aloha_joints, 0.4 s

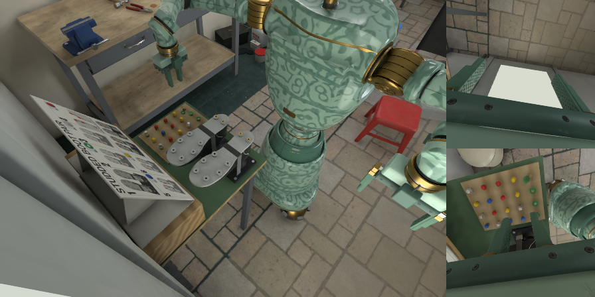R joints 101 71 -82 118 135 -120 -5, 432 -338 216, 1 -1 -100, -100 -5 -1, 32. L joints 152 77 -122 111 153 -129 80, 407 412 307, 0 0 -100, 0 100 0, 110. Torso joints 268. Base. Camera 804 332 830, -38 -43 -82, -73 69 -2
[2.644, 1.342, -2.128, 1.940, 2.671, -2.258, 1.390, 1.00, 1.771, 1.233, -1.436, 2.055, 2.356, -2.103, -0.080, 0.29, 0.268, 0.000, 0.000, 0.000]

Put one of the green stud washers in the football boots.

[2.644, 1.342, -2.128, 1.940, 2.670, -2.258, 1.390, 1.00, 1.497, 1.305, -1.460, 2.160, 1.993, -1.801, -0.206, 0.29, 0.268, 0.000, 0.000, 0.000]
